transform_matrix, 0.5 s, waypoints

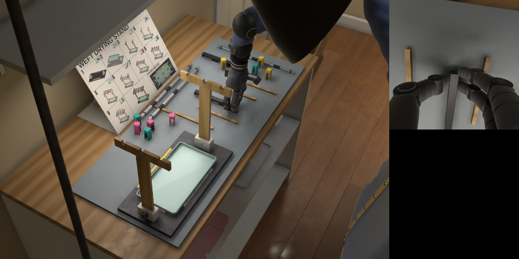R 680 -426 35, 1 4 -100, 6 100 4, 11, tips 0 -17 176, 15 16 178, -15 15 178. Base. Camera 248 908 1318, 29 -64 -71, -91 -41 0
matrix: -0.998 0.062 0.006 0.680 0.062 0.997 0.037 -0.426 -0.004 0.037 -0.999 0.035; gripper: 0.011; thumb: 0.000 -0.017 0.176; index: 0.015 0.016 0.178; middle: -0.015 0.015 0.178
base: 0.000 0.000 0.000

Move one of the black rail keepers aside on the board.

matrix: -0.998 0.062 0.007 0.680 0.063 0.997 0.037 -0.426 -0.005 0.037 -0.999 0.036; gripper: 0.019; thumb: 0.000 -0.023 0.176; index: 0.015 0.021 0.178; middle: -0.015 0.020 0.178
